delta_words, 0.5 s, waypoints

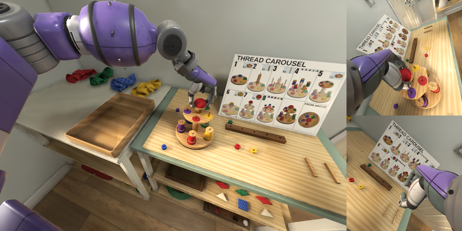R 466 204 199, 0 100 0, 17 0 99, 12, tips 17 28 106, 18 66 108, 6 43 74, -10 40 66. L 96 253 332, -1 100 0, -96 -1 -27, 39, tips 14 -19 124, 24 -73 125, 7 -73 125, -10 -43 55. Base. Head 20 43. Camera 436, 0 68 73, 100 0 0

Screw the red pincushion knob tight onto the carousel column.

R right 0 open 1t500500500i499500500m500500500r500500500 L near 1 cw 57 close 15t502483496i499509499m499509498r500500500 B500500500
